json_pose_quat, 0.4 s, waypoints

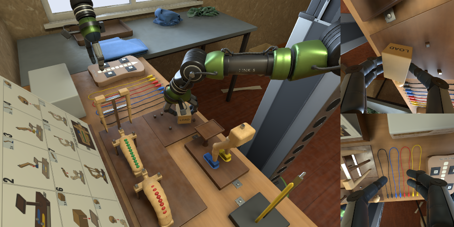R 648 -298 204, -1 0 -100, 14 -99 0, 41, tips 0 -30 145, 12 28 146, -12 28 146. L 400 -94 55, -32 -17 -93, 91 -31 -26, 45, tips 0 30 144, 12 -32 146, -12 -33 146. Base. Camera 669 382 558, -30 -66 -69, -92 40 2
{"right": {"position": [0.648, -0.298, 0.204], "rotation": [0.001, -0.997, -0.072, 0.004], "gripper": 0.041, "thumb": [0.000, -0.030, 0.145], "index": [0.012, 0.028, 0.146], "middle": [-0.012, 0.028, 0.146]}, "left": {"position": [0.400, -0.094, 0.055], "rotation": [0.030, -0.787, -0.588, 0.183], "gripper": 0.045, "thumb": [0.000, 0.030, 0.144], "index": [0.012, -0.032, 0.146], "middle": [-0.012, -0.033, 0.146]}, "base": [0.000, 0.000, 0.000]}

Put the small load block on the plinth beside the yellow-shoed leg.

{"left": {"position": [0.377, -0.073, 0.096], "rotation": [-0.003, -0.656, -0.728, 0.199], "gripper": 0.030, "thumb": [0.000, 0.001, 0.133], "index": [0.012, -0.007, 0.139], "middle": [-0.012, -0.007, 0.139]}}
